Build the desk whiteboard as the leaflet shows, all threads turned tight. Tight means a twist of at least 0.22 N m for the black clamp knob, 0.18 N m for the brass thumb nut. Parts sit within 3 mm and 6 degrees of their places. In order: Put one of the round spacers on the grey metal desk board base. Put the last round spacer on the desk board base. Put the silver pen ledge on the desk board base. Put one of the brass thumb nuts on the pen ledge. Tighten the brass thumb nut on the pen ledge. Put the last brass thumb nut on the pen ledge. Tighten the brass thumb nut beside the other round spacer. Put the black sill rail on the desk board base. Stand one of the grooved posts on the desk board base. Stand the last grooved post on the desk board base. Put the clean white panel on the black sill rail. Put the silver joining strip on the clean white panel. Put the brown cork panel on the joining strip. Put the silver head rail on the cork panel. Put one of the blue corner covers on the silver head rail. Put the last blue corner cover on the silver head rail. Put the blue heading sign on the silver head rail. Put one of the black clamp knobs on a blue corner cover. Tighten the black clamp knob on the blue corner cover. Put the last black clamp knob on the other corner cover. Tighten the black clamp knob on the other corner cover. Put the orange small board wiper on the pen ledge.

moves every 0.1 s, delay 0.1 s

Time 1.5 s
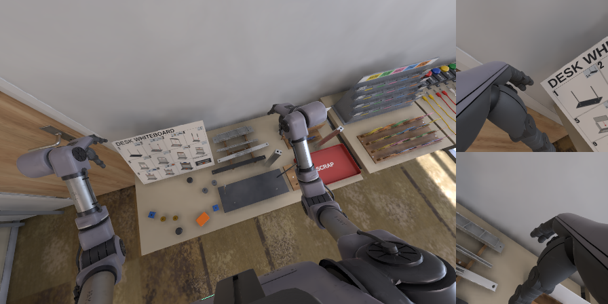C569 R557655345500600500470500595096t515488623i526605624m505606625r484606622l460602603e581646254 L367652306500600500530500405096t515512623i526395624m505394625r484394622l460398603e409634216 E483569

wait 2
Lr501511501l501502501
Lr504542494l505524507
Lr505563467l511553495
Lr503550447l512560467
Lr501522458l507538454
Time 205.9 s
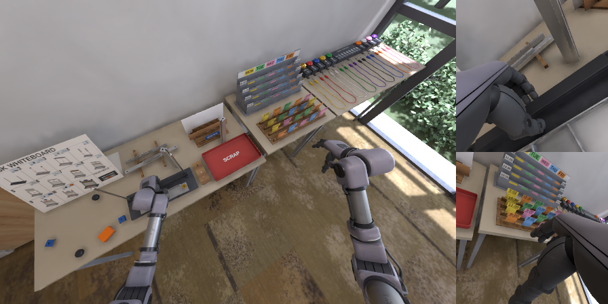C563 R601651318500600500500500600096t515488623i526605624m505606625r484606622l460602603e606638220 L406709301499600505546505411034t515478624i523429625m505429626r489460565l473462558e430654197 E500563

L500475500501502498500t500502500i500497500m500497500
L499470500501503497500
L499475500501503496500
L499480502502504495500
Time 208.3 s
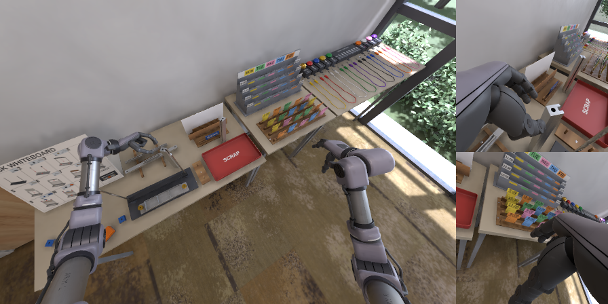C563 R601651318500600500500500600096t515488623i526605624m505606625r484606622l460602603e606638220 L410662337570571492488500401038t515479625i523426626m505426626r489460566l473462559e396630239 E500563

L515515498
L517518498
L516517498
L514514498
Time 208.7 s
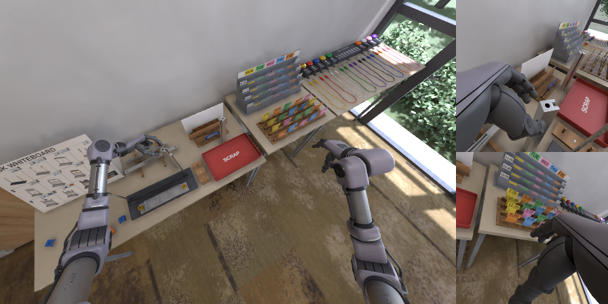C563 R601651318500600500500500600096t515488623i526605624m505606625r484606622l460602603e606638220 L415668336570571492488500401038t515479625i523426626m505426626r489460566l473462559e400634238 E500563

L511511499
L508508499
hold
L501501500
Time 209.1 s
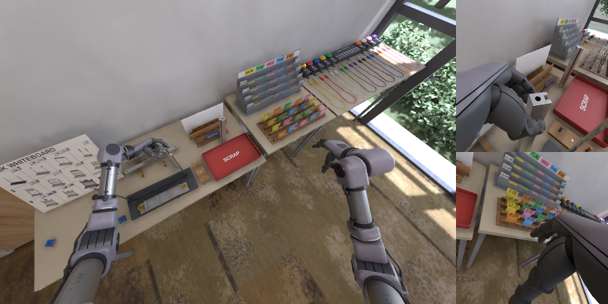C563 R601651318500600500500500600096t515488623i526605624m505606625r484606622l460602603e606638220 L420673336570571492489500401038t515479625i523426626m505426626r489460566l473462559e403636237 E500563

Lt500497500i500502500m500502500
Lt500494500i499505500m500506500
Li499505500
Lt500495500i499506500m500506500
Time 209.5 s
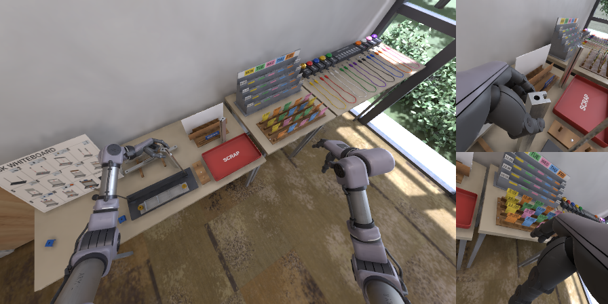C563 R601651318500600500500500600096t515488623i526605624m505606625r484606622l460602603e606638220 L420673336570571492489500401031t515475625i523430626m505430626r489460566l473462559e404637237 E500563

Lt500495500i499506500m500506500
Li499506500m500506500
Lt500496500i499506500m500506500
Lt500501500i499506500m500501500
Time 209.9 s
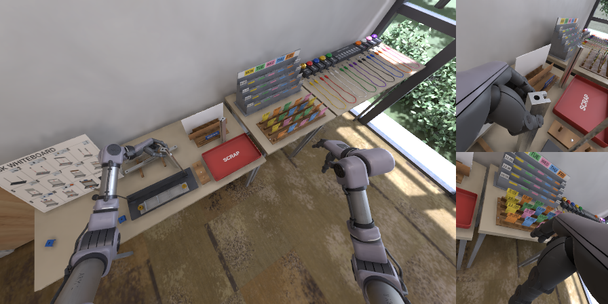C563 R601651318500600500500500600096t515488623i526605624m505606625r484606622l460602603e606638220 L420673336570571492489500401020t515471625i522436626m505437626r489460566l473462559e404637237 E500563

Lt501489497i500505498m500505498l500500499
Lt502478492i499509496m500509495r500500497l500500497
L500499500t504469488i499512495m500513494
L500494500t504471489i499513495r500500497
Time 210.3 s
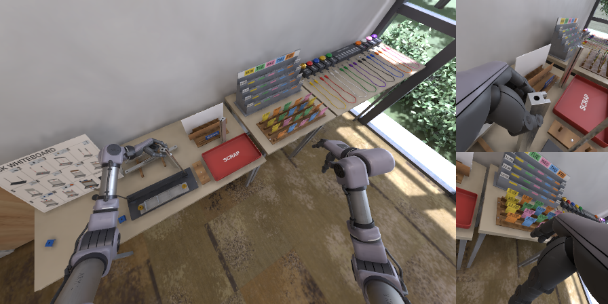C563 R601651318500600500500500600096t515488623i526605624m505606625r484606622l460602603e606638220 L420673336570571492489500401017t514470624i522438625m505438625r489460564l473462557e404637237 E500563

L500488500i499514495m500514494r500500497l500500498
L500480500l500500498
L500472501r500500497l500500498
L499473501r500499497l500499498
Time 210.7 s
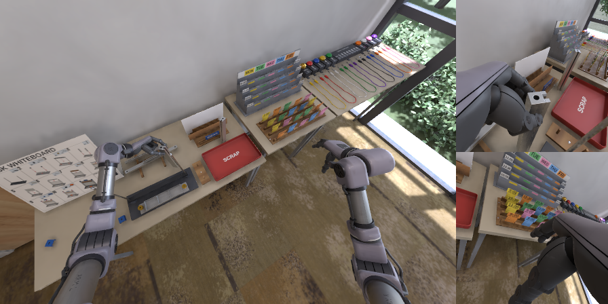C563 R601651318500600500500500600096t515488623i526605624m505606625r484606622l460602603e606638221 L421667336570571492489500401016t514469624i522438625m505438625r489460561l473462555e402636236 E500563

L499480500
L500489500r500499498l500499498
L500496500
hold
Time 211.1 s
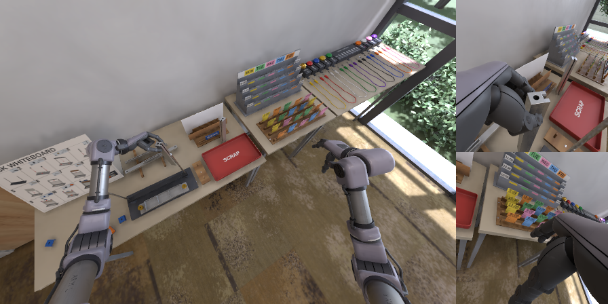C563 R601651318500600500500500600096t515488623i526605624m505606625r484606622l460602603e606638220 L420659336570571492489500401016t514469624i522438625m505438625r488459557l473461553e400634236 E500563

L500500500r500499499l500499498
R500499500 L500499500
R500492500 L501491500
R500482500 L503481500500499500500
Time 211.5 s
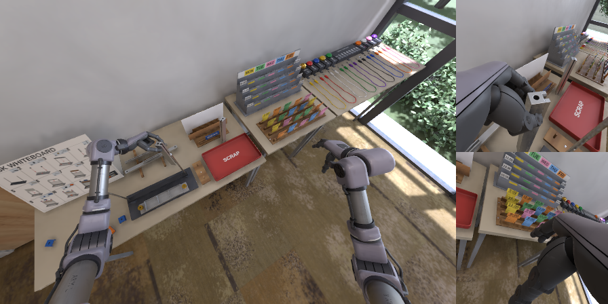C563 R601650318500600500500500600096t515488623i526605624m505606625r484606622l460602603e606638221 L421658336570571492488500401016t514469624i522438625m505438625r488458556l472460551e399634236 E500563

R500468501 L506467500
R500457500 L508455500500499500500
R500451501 L508447500500498500500
R500452501 L509446500
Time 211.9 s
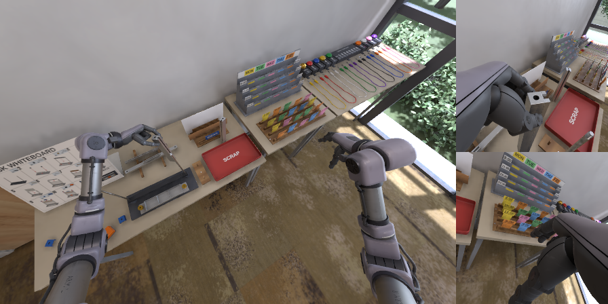C563 R601635318500600500500500600096t515488623i526605624m505606625r484606622l460602603e611633225 L423643336570571494491500400016t514469624i522438625m505438625r488458556l472460550e397632236 E500563

R500464500 L509446500500499500500
R500478500 L509446500500499499500
R499490500 L509446499500498499500
R500497500 L509446499
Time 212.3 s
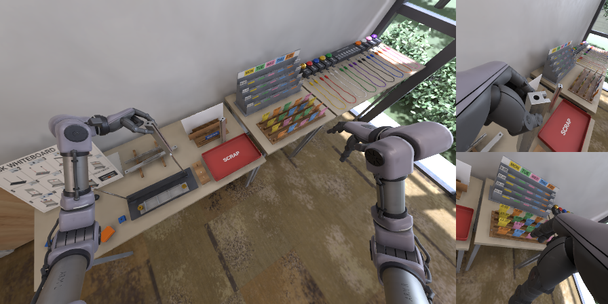C563 R601621318500600500500500600096t515488623i526605624m505606625r484606622l460602603e615626233 L428616335571571496494500400016t514469624i522438625m505438625r488458556l472460550e394626243 E500563

L508446499500499500500
L509445500500499500500
L509448500500499500500
L509451500500499500500
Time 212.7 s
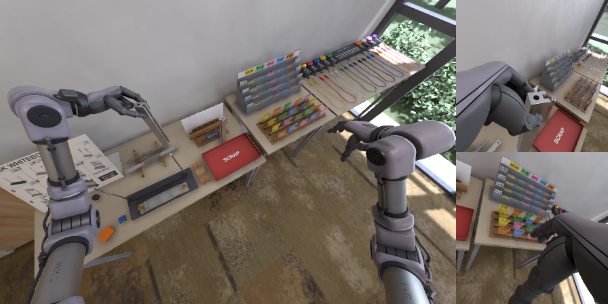C563 R601621318500600500500500600096t515488623i526605624m505606625r484606622l460602603e615626233 L431595335571571497495500400016t514469624i522438625m505438625r488458556l472460550e395620251 E500563

L506463500500499500500
L504476500
L502489500
hold
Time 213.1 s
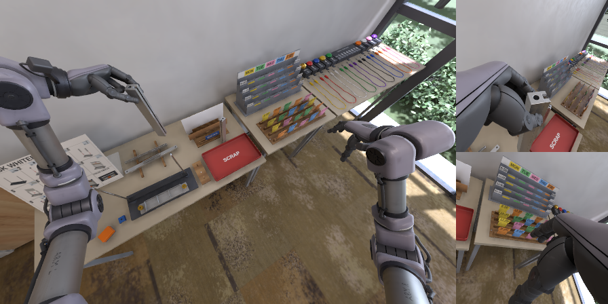C563 R601621318500600500500500600096t515488623i526605624m505606625r484606622l460602603e615626233 L434580335570571498497500400016t514469624i522438625m505438625r488458556l472460550e398613260 E500563

L500499500
hold
B500500501
B500500508
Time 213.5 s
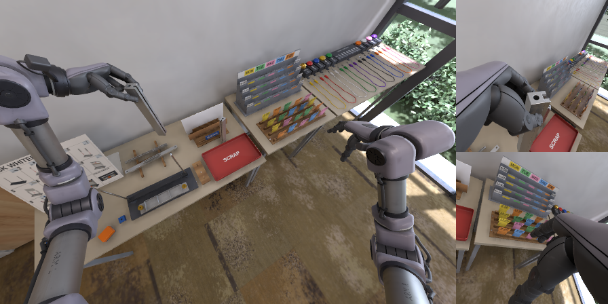C563 R601621318500600500500500600096t515488623i526605624m505606625r484606622l460602603e615626233 L434580335570571498497500400016t514469624i522438625m505438625r488458556l472460550e398612261 E500563

B501500520
B501500535
B500500549
B500500559
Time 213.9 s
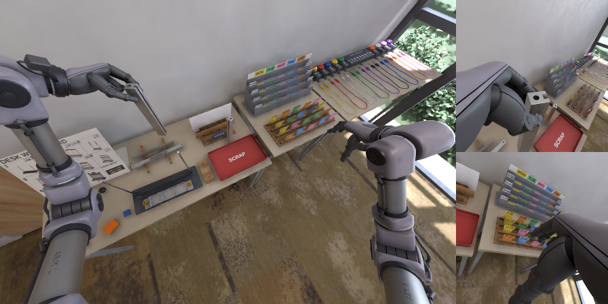C563 R601621318500600500500500600096t515488623i526605624m505606625r484606622l460602603e615626233 L434580335571571498497500400016t514469624i522438625m505438625r488458556l472460550e398612261 E500563

B501500565
B501500571
B501500573
B501501570
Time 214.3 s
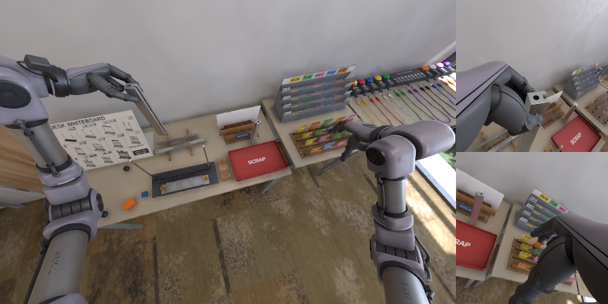C563 R601621318500600500500500600096t515488623i526605624m505606625r484606622l460602603e615626233 L434580335571571498497501400016t514469624i522438625m505438625r488458556l472460550e398612261 E500563

B501501565
L500500500 B500500557
B500500545
B500500533
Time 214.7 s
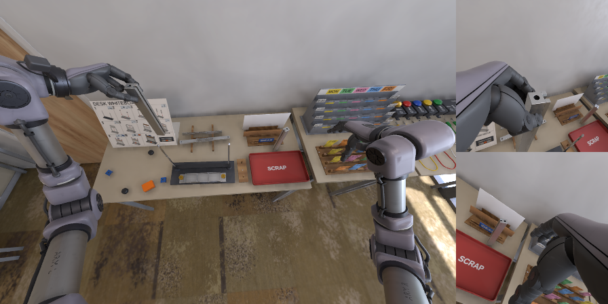C563 R601621318500600500500500600096t515488623i526605624m505606625r484606622l460602603e614626233 L434580335571571498497500400016t514469624i522438625m505438625r488458556l472460550e398612261 E500563

B500500517
hold
hold
hold
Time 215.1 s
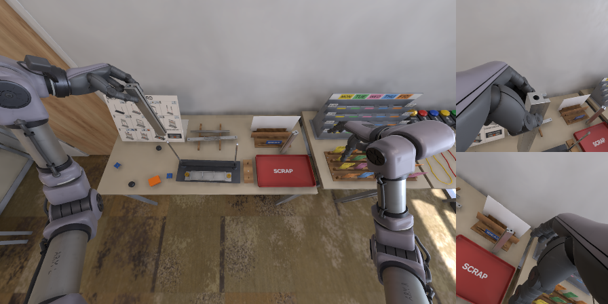C563 R601621318500600500500500600096t515488623i526605624m505606625r484606622l460602603e615626233 L434580335571571498497500400016t514469624i522438625m505438625r488458556l472460550e398612261 E500563

hold
hold
hold
L499505500
L498511499
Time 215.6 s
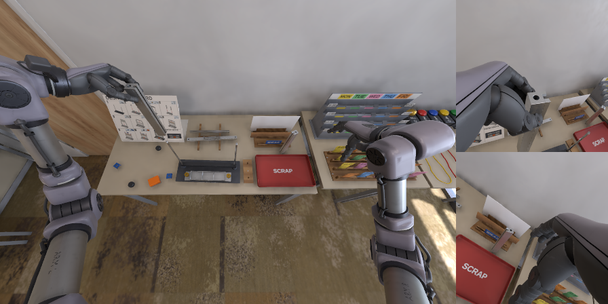C563 R601621318500600500500500600096t515488623i526605624m505606625r484606622l460602603e615626233 L434580335571571498497500400016t514469624i522438625m505438625r488458556l472460550e398612261 E500563

L498516498500499500500
L498518499501499500500
L499517499
L500514499
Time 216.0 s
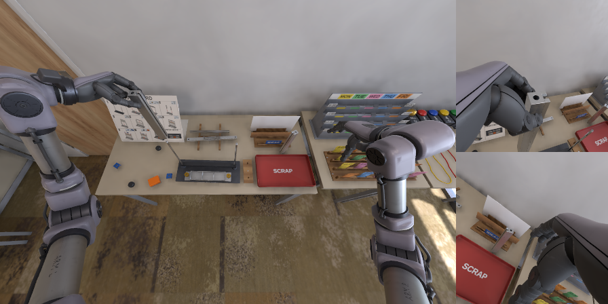C563 R601621318500600500500500600096t515488623i526605624m505606625r484606622l460602603e615626233 L433587335571571499497501400016t514469624i522438625m505438625r488458556l472460550e396616256 E500563

L500512500
L500512501
L500507500
hold
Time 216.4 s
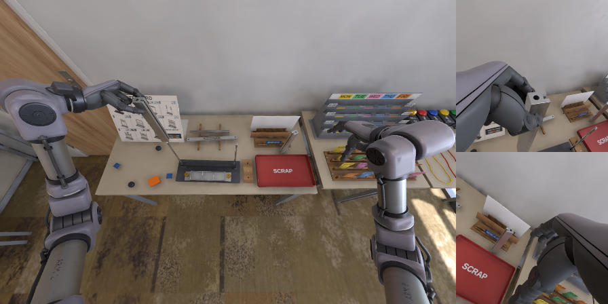C563 R601621318500600500500500600096t515488623i526605624m505606625r484606622l460602603e615626233 L433593335571571499497501400016t514469624i522438625m505438625r488458556l472460550e396619253 E500563

hold
hold
L500502501501499501500
L500505502
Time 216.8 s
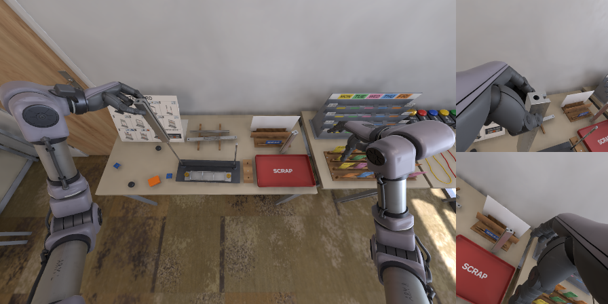C563 R601621318500600500500500600096t515488623i526605624m505606625r484606622l460602603e615626233 L433593334571571499497501400016t514469624i522438625m505438625r488458556l472460550e396619253 E500563

L500504501500499501500
hold
Lt505472489r500499499
hold
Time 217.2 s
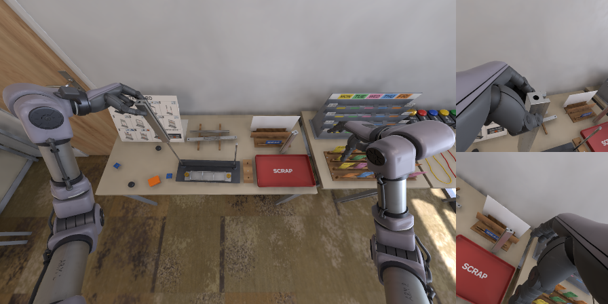C563 R601621318500600500500500600096t515488623i526605624m505606625r484606622l460602603e615626233 L433595335569572501499502400016t514469624i522438625m505438625r488458556l472460550e397620252 E500563

hold
L501500500500501499500
hold
L500500500500500499500
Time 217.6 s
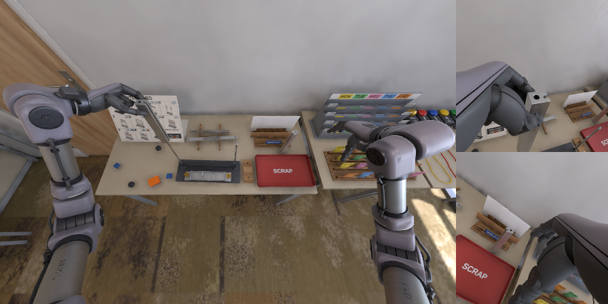C563 R601621318500600500500500600096t515488623i526605624m505606625r484606622l460602603e615626233 L433595335570572500498502400016t515469624i522438625m505438625r488457555l472460550e397620252 E500563

hold
hold
L499500500501501500500
L499500500501502500500
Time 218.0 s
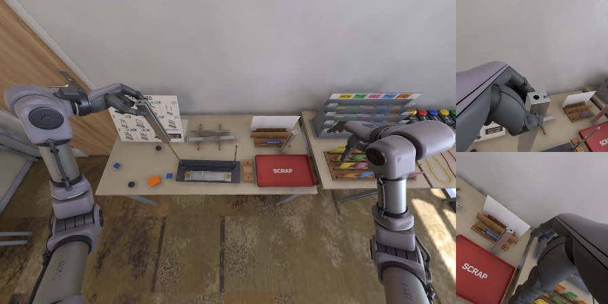C563 R601621318500600500500500600096t515488623i526605624m505606625r484606622l460602603e615626233 L433595335570571500498502400016t515469624i522438625m505438625r488457555l472460550e396620252 E500563

hold
hold
hold
L500502500
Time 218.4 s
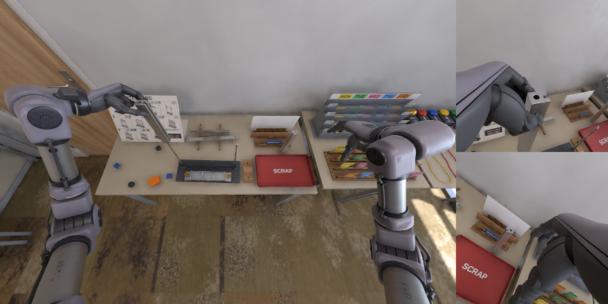C563 R601621318500600500500500600096t515488623i526605624m505606625r484606622l460602603e615626233 L433595335571571499497503400016t515469624i522438625m505438625r488457555l472460550e396620252 E500563

L499504500
L500505500501501500500
L500504500
L500502500
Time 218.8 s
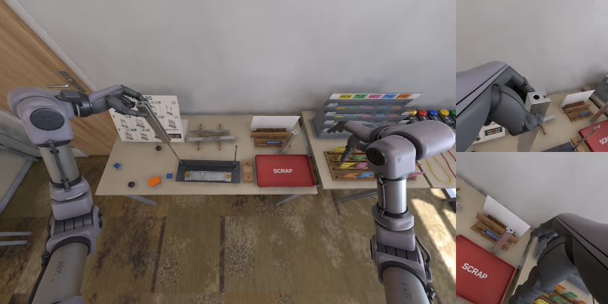C563 R601621318500600500500500600096t515488623i526605624m505606625r484606622l460602603e615626233 L433597335570571499496503400016t515469624i522438625m505438625r488457555l472460550e396621251 E500563

hold
hold
L499503500
L499505500
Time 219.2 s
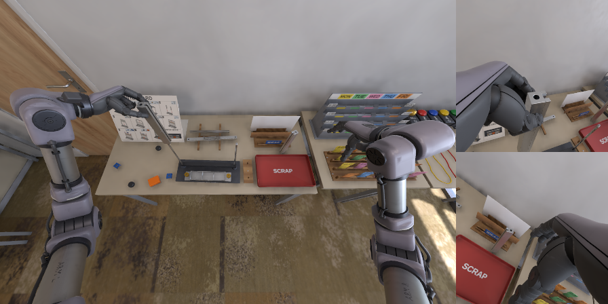C563 R601621318500600500500500600096t515488623i526605624m505606625r484606622l460602603e615626233 L433597335570571500496504400016t515469624i522438625m505438625r488457555l472460550e395621250 E500563

L500505500
L500505500
hold
hold
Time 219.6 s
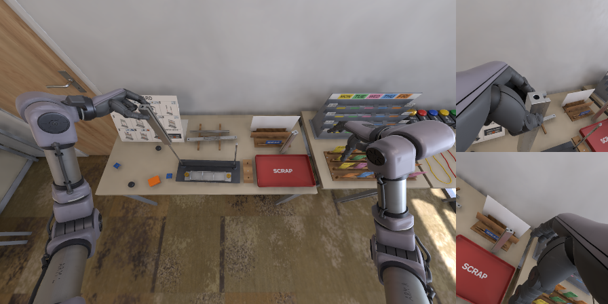C563 R601621318500600500500500600096t515488623i526605624m505606625r484606622l460602603e615626233 L433600335570571499496503400016t515469624i522438625m505438625r488457555l472460550e395622249 E500563

hold
L500507500
L500515500t503472489m500513494
L500522500
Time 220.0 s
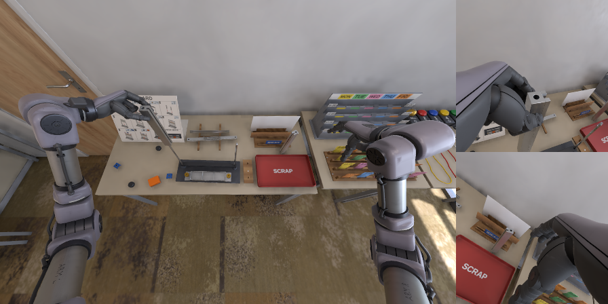C563 R601621318500600500500500600096t515488623i526605624m505606625r484606622l460602603e615626233 L433602335570571499496504400016t515469624i522438625m505438625r488457555l472460550e395623248 E500563

L500525500
L500526500
L500527500
L500527501500499500500
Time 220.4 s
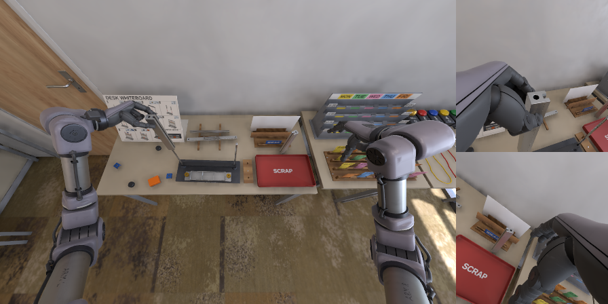C563 R601621318500600500500500600096t515488623i526605624m505606625r484606622l460602603e615626233 L433613335570571499496503400016t515469624i522438625m505438625r488457555l472460550e396627244 E500563

L500528501
L500527500
L500527500
L500527500
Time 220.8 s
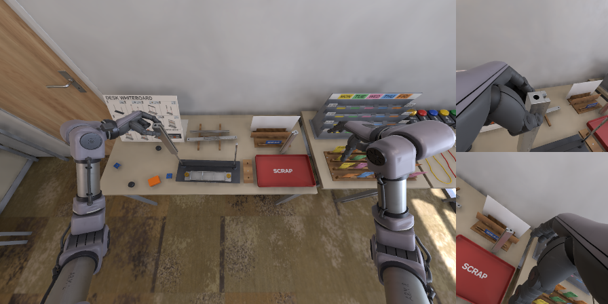C563 R601621318500600500500500600096t515488623i526605624m505606625r484606622l460602603e615626233 L433625335571571500496503400016t515469624i522438625m505438625r488457555l472460550e398632239 E500563

L500526500
L499526500
L499526500
L500527500
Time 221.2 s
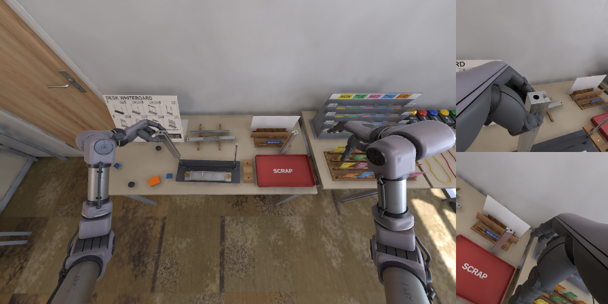C563 R601621318500600500500500600096t515488623i526605624m505606625r484606622l460602603e615626233 L433639335571571500496503400016t515469624i522438625m505438625r488457555l472460550e401637234 E500563

L500527501
L500526501
L500525500500499501500
L499524500
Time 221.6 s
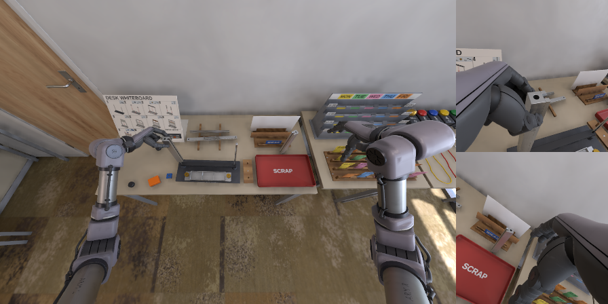C563 R601621318500600500500500600096t515488623i526605624m505606625r484606622l460602603e615626233 L433649335570571500497503400016t515469624i522438625m505438625r488457555l472460550e404639233 E500563

L498522500500500501500
L498517500
L498512501500500501500
L499508501
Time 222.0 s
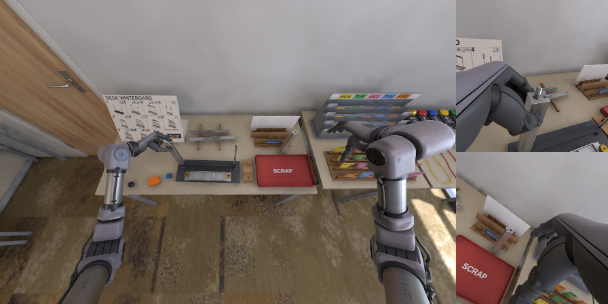C563 R601621318500600500500500600096t515488623i526605624m505606625r484606622l460602603e615626233 L433658335570572500497503400016t515469624i522438625m505438625r488457555l472460550e407641231 E500563

L499507500
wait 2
L499500500
Rr500499500
Rr502480500l502492504
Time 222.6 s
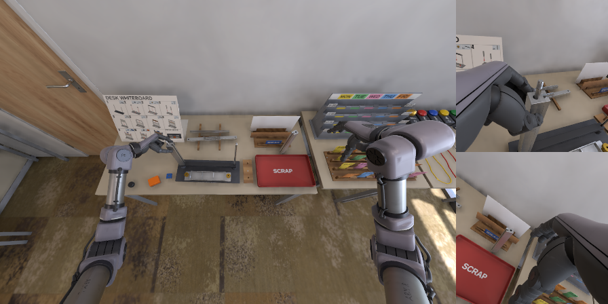C563 R601621318500600500500500600096t515488623i526605624m505606625r484606622l460602603e615626233 L432660335569572500497503400016t515469624i522438625m505438625r488457555l472460550e408642231 E500563

Rr504448487l508464505
Rr505438457l512440485
Rr503459448l510447457
Rl505474455
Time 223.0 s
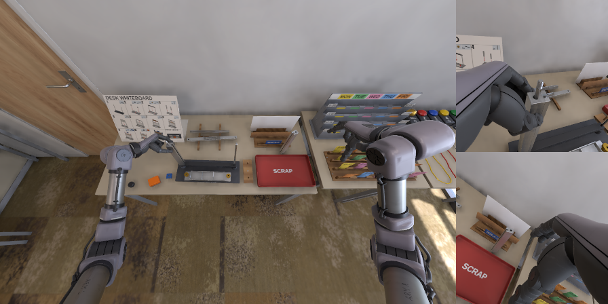C563 R601621318500600500500500600096t515488623i526605624m505606625r489540583l473541588e615626233 L432660335569572500497503400016t515469624i522438625m505438625r488457555l472460550e408642231 E500563

Rr500499484
Rr500500494l500501491
Rl500501496 Lt502479493i499511497m500510496
Lt500493498i500504499m500504499
